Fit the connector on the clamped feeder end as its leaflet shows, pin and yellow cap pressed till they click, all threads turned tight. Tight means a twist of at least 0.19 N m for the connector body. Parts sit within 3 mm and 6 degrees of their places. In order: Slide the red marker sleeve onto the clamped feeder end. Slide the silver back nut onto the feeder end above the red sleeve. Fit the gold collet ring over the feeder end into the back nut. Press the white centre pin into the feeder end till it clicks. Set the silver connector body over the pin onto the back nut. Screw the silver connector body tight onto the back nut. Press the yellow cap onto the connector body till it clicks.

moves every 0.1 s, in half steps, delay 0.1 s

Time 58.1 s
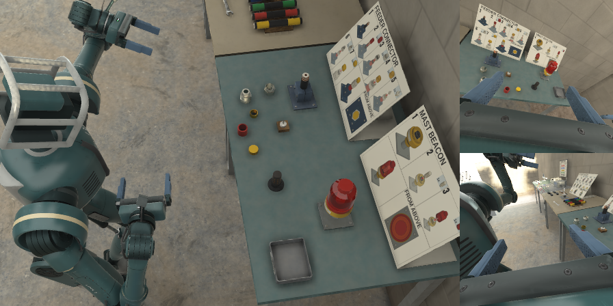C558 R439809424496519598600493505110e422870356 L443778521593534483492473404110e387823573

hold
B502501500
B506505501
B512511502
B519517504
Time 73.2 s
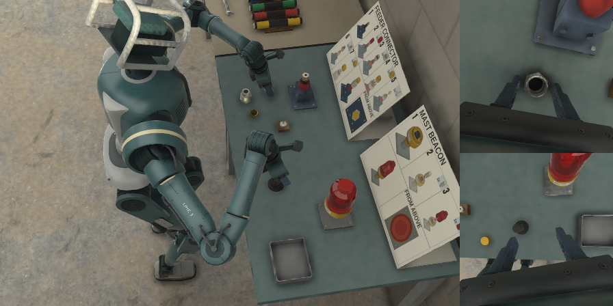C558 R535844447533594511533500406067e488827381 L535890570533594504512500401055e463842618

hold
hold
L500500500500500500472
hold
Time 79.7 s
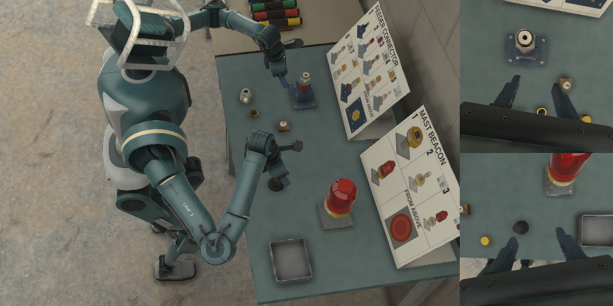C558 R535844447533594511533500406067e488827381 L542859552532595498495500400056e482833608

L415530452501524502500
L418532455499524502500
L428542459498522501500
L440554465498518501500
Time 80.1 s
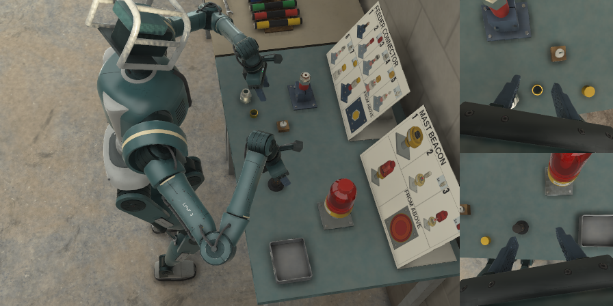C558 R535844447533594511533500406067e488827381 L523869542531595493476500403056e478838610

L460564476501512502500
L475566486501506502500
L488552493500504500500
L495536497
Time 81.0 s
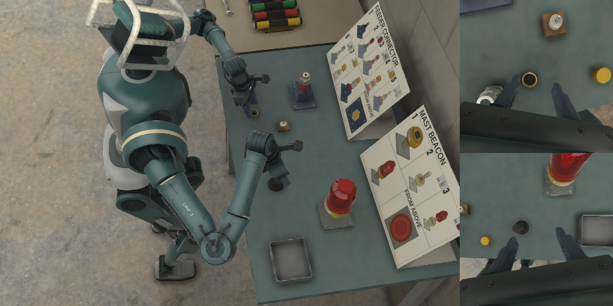C558 R535844447533594511533500406067e488827381 L518882539530595492472500404056e473845610

L503506503
L507514508500500500500
L510526512
L510532514
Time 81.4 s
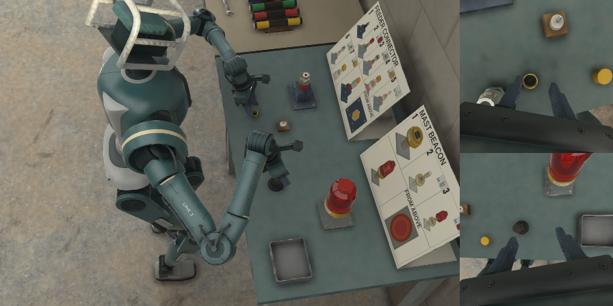C558 R535844447533594511533500406067e488827381 L519884540529595491471500404047e471845611

L507530508
L501522504
L500512500
hold
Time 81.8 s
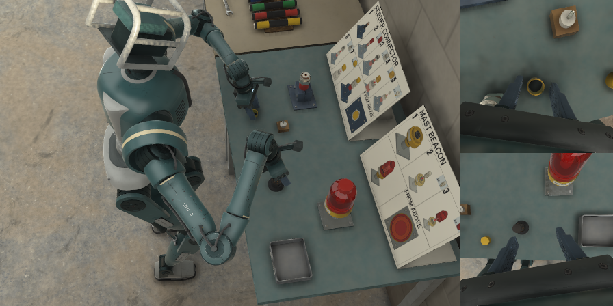C558 R535844447533594511533500406067e488827381 L520890542529595491472500404047e469847612

hold
L500498500500500500471
hold
L500500500
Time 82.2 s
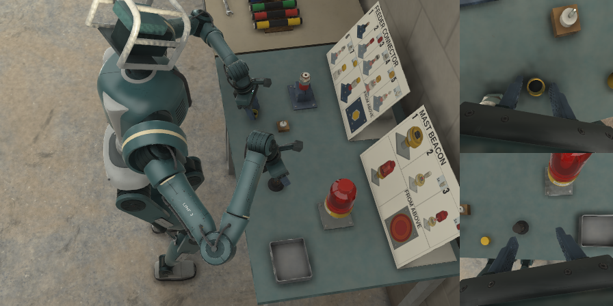C558 R535844447533594511533500406067e488827381 L521890542530595491472500404033e469847612

hold
hold
hold
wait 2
L500486500
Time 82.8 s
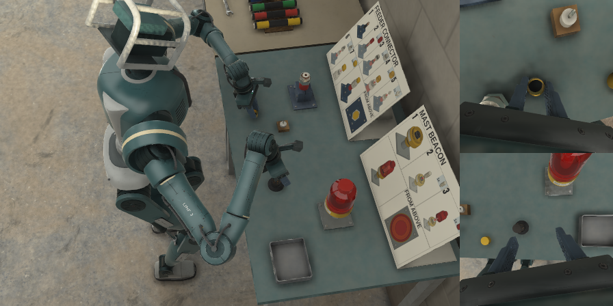C558 R535844447533594511533500406067e488827381 L521890542530595491472500404029e469847612

L502470501
L510442505500498500500
L518422511
L535414521500496500500
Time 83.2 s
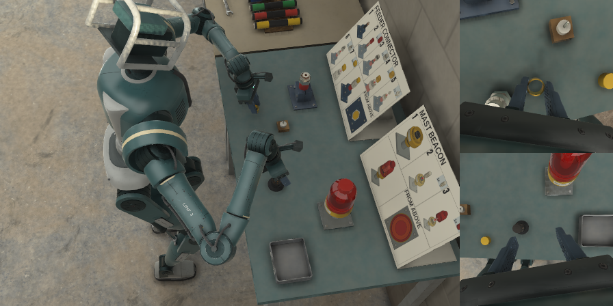C558 R535844447533594511533500406067e488827381 L523877543530595491473500404029e472843612

L552418529500492500500
L567430537501490502500
L577444544502490499500
L582452547502488499500
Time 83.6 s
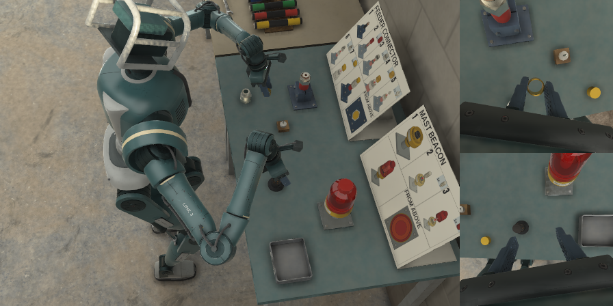C558 R535844447533594511533500406067e488827381 L536864550530595493479500402029e478835611

L582452547502488499500
L582454545500488500500
L580458545499488498500
L565474537501490498500
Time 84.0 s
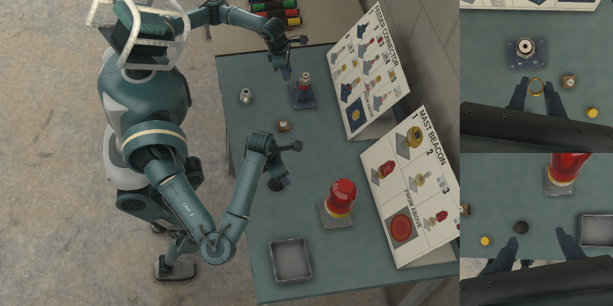C558 R535844447533594511533500406067e488827381 L553854560530595496488499401029e485829608

L550490527502494499500
L527512515502496499500
L512522507
L502520501
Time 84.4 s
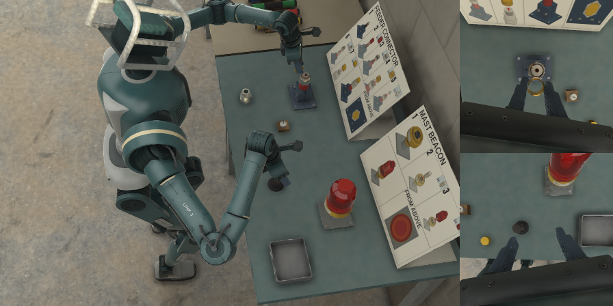C558 R535844447533594511533500406067e488827381 L560854564531595498491500400029e487828606

hold
hold
hold
L514500498
L529502498498500499500
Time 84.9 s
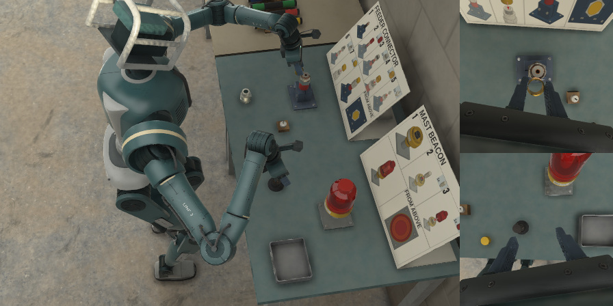C558 R535844447533594511533500406067e488827381 L561855564531595498491500400029e487828606

L532506497
L525508499
L514510498
L504510499
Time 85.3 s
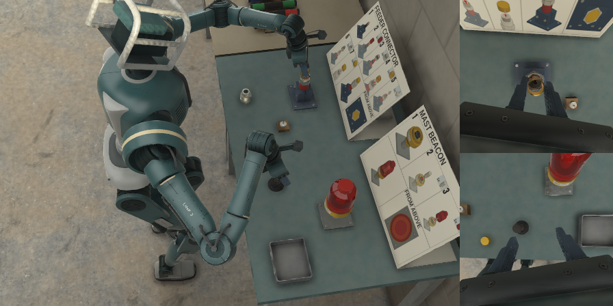C558 R535844447533594511533500406067e488827381 L566857563531595497491499400029e489828603

L500510500
L498506501
L498506501
L498508501
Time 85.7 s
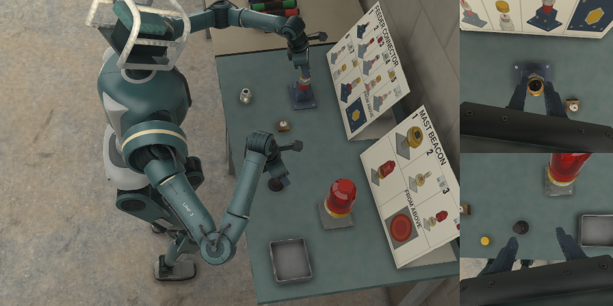C558 R535844447533594511533500406067e488827381 L566858563532595497491499400029e489829603

L500510500
L500512500
L500508500
hold
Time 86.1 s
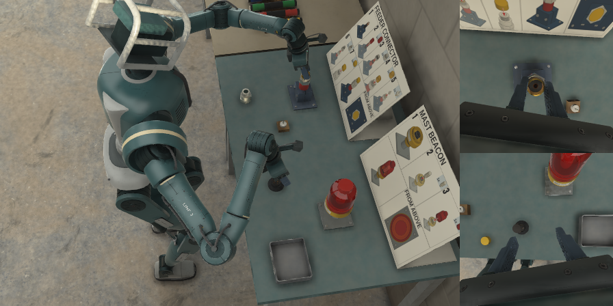C558 R535844447533594511533500406067e488827381 L567861563532595497491499400029e489830603

hold
L500500500500500500512
hold
hold
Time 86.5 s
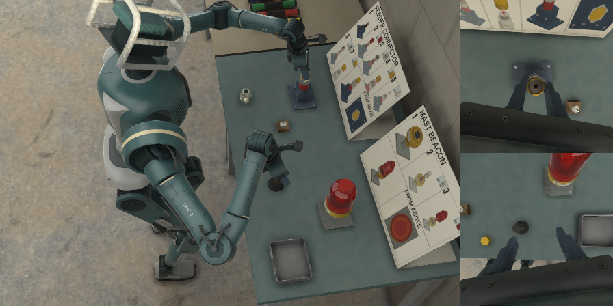C558 R535844447533594511533500406067e488827381 L567861563532595497491499400039e489830603

hold
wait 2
L496486499
L488474495500502500509
L477470478499504498500
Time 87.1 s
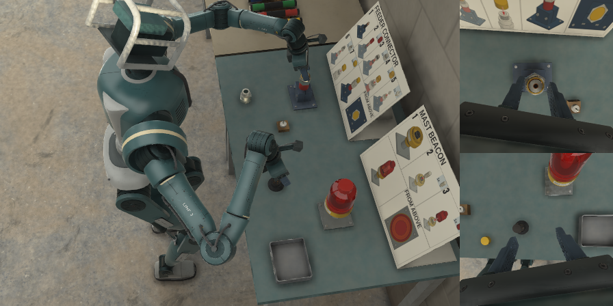C558 R535844447533594511533500406067e488827381 L566859563532595497491499400041e489829603

L469476457499508498500
L461494432499512498500
L458516414499516498500
L456528407499518498500
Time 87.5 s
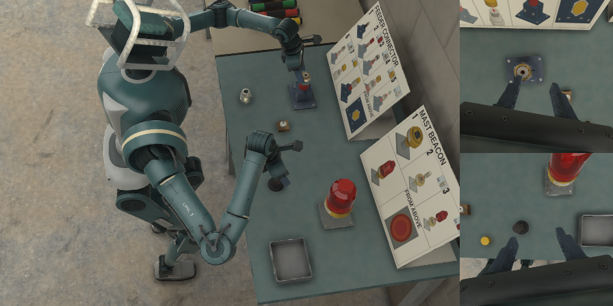C558 R535844447533594511533500406067e488827381 L559856552533594494484499401050e489830602

L456530407499518498500
L461538416499516498500
L466550427499514498500
L474562447499510498500
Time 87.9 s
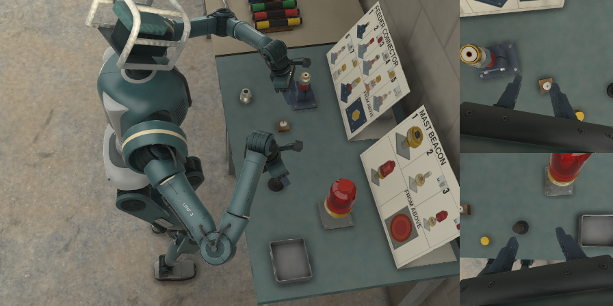C558 R535844447533594511533500406067e488827381 L550864534533594490472500404050e491836596

L484566465500508500500
L493556483
L498540494
L500520500
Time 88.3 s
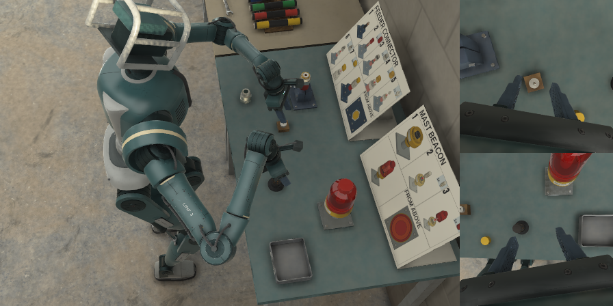C558 R535844447533594511533500406067e488827381 L547877527533594489468500405050e490841594

hold
L501500502
hold
L500502500500500500491
L498508501
